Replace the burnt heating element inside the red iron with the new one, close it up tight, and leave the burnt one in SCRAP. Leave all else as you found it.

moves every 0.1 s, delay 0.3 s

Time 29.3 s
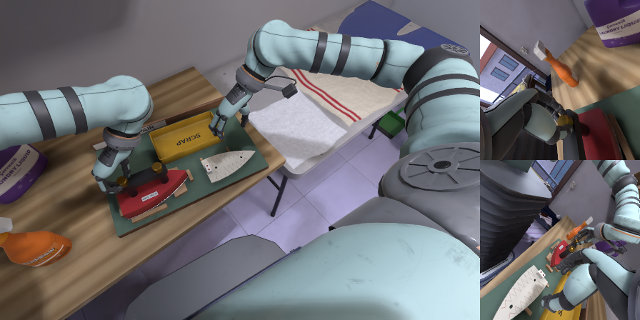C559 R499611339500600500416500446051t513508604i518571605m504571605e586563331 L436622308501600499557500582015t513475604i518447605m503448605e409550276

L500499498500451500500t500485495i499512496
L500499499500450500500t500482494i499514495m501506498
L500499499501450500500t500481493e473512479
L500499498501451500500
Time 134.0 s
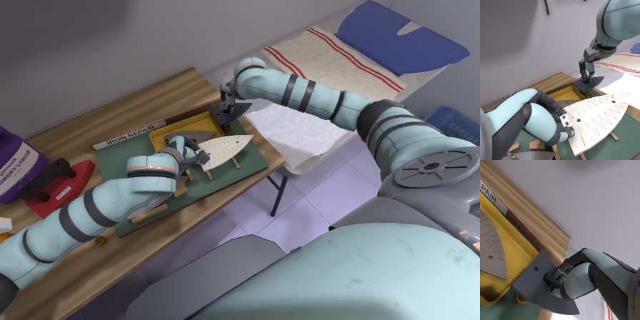C559 R496633378500600500453500588009t513527605i518547605m504549605e574588325 L477620327546585525546501411020t513479604i517446605m503447605e407597252

L453498476
L453500476
L454500477
L456500478e474477459
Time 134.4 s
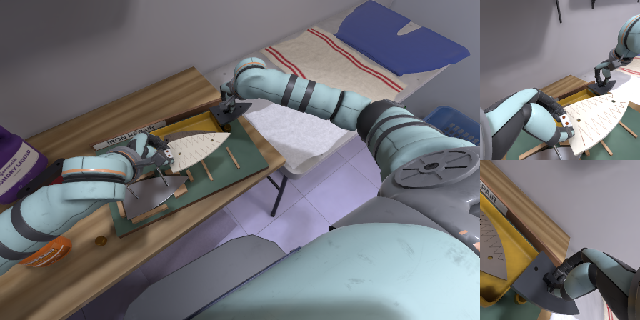C559 R496633378500600500453500588009t513527605i518547605m504549605e575588325 L460611319546585526546502411020t513479604i517446605m503447605e393592242

L460500480
L470499485
L481499490
Rt503513496 L492499495
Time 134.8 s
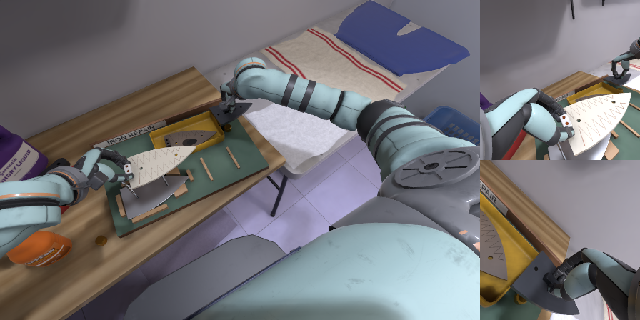C559 R496633378500600500453500588009t513527605i518547605m504549605e575588326 L440612310546585525546502411020t513479604i517446605m503447605e381584222

hold
hold
hold
hold
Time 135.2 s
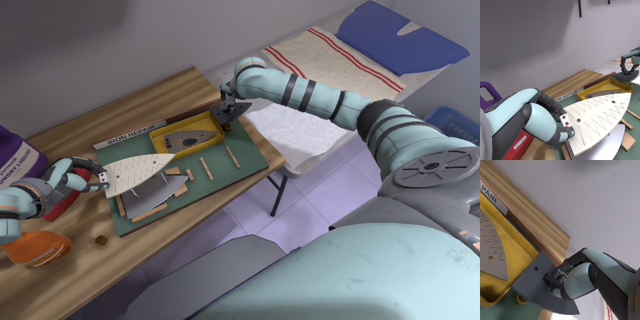C559 R496633378500600500453500588009t513527605i518547605m504549605e575588326 L431612305546585525546502411020t513479604i517446605m503447605e377579213

L500501499500500501500t501477492
L500504500499501503500
L501505500499501503500
L501505500499500502500
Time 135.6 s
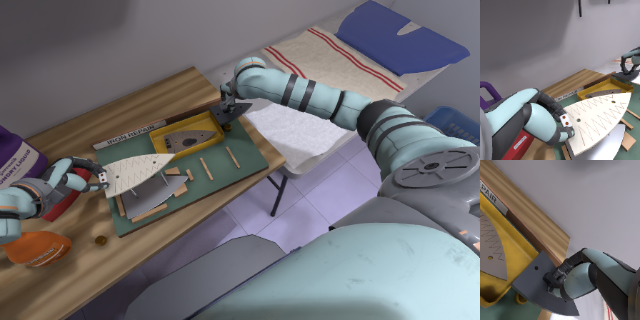C559 R496633378500600500453500588009t514527605i518547605m504549605e575588326 L431612305546585525546502411020t513479604i517446605m503447605e377579213

L501504499
L500502499
L500503499
L500506498
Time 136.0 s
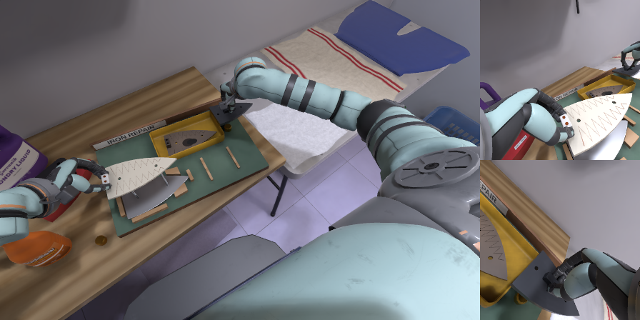C559 R496633378500600500453500588009t514527605i518547605m504549605e575588326 L430615306542587523545502411020t512479604i517446605m503446605e377580215

L500507498
L501506499
hold
hold
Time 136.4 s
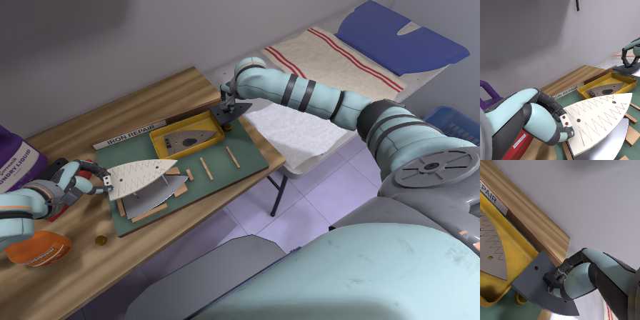C559 R496633378500600500453500588009t514527605i518547605m504549605e575588326 L430618306542588523545502411020t512479604i517446605m503446605e378581214

L500499498
hold
hold
L500501499499500501500
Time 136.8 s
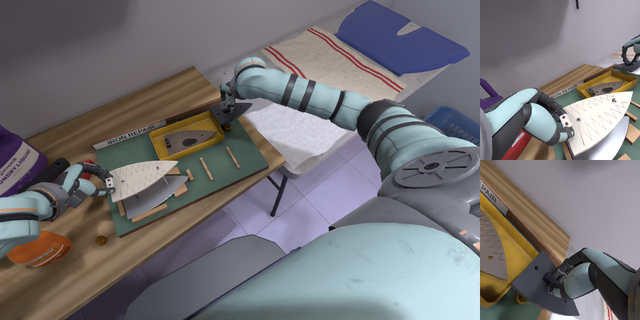C559 R496633378500600500453500588009t514527605i518547605m504549605e575588326 L431620306542588523545502411020t512479604i517446605m503446605e379583214

L501504499497499502500
L501510499
L500517499
L501527499
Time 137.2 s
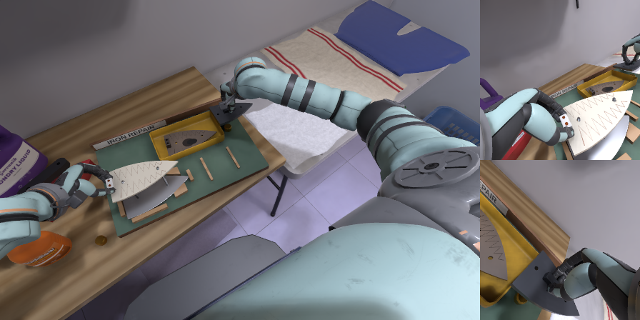C559 R496633378500600500453500588009t514527605i518547605m504549605e575588326 L430620306542588523545502411020t512479604i517446605m503446605e379583214

L501534498
L500533498e509514496
L500527498
L500519498501500499500
